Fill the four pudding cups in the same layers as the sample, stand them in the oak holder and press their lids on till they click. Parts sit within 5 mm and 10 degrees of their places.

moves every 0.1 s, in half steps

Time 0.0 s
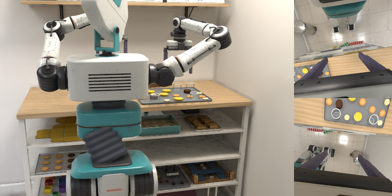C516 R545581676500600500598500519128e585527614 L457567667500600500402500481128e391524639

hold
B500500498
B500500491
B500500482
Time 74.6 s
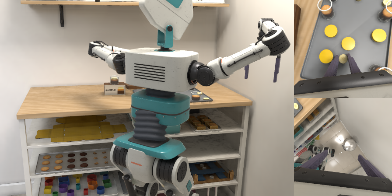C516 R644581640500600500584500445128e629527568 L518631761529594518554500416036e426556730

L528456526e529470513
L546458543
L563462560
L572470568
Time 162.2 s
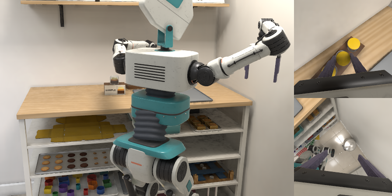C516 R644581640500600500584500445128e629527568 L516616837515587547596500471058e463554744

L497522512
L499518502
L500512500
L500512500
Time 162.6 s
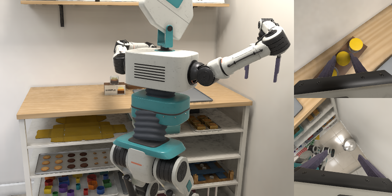C516 R644581640500600500584500445128e629527568 L516619839515586548596500471058e464556744

L500514500
hold
L500512500
L500506500
L500500500
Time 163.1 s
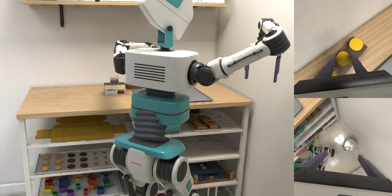C516 R644581640500600500584500445128e629527568 L516619839515586548596500471058e464556744

hold
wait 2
L500500500500500500514
L500500500500500500513
hold
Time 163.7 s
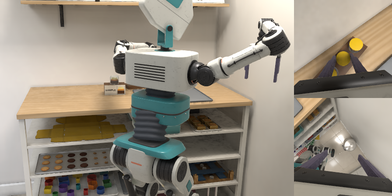C516 R644581640500600500584500445128e629527568 L516619839515587548596500471059e464556744

hold
hold
hold
L501488498
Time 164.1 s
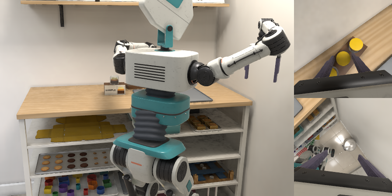C516 R644581640500600500584500445128e629527568 L516619839515587548596500471071e464556744

L500466496
L497448488e487470494
L492438474e472462489
L485438460e456460485
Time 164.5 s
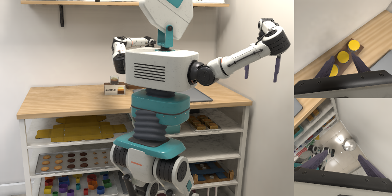C516 R645581640500600500584500445128e629527568 L515607835515586548596500471071e460550743

L481444445e443466481
L481454432
L478464424
L477478426
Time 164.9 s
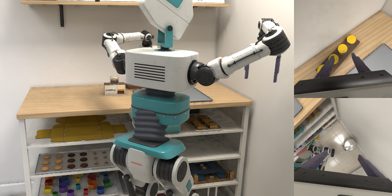C516 R644581640500600500584500445128e629527568 L510597820515586549596500471071e446544738

L482488439
L488496459
L495500482
hold
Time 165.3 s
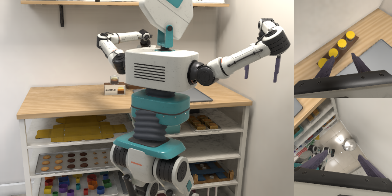C516 R644581640500600500584500445128e629527568 L508596812515586548596500471071e438544735

hold
hold
hold
hold
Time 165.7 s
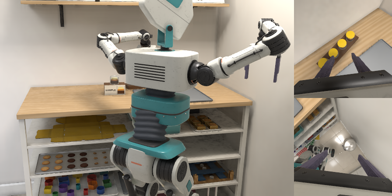C516 R644581640500600500584500445128e629527568 L508596812515586548596500471071e438544735

hold
hold
hold
hold
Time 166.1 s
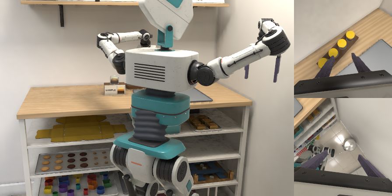C516 R644581640500600500584500445128e629527568 L508596812515587548596500471071e438544735

done
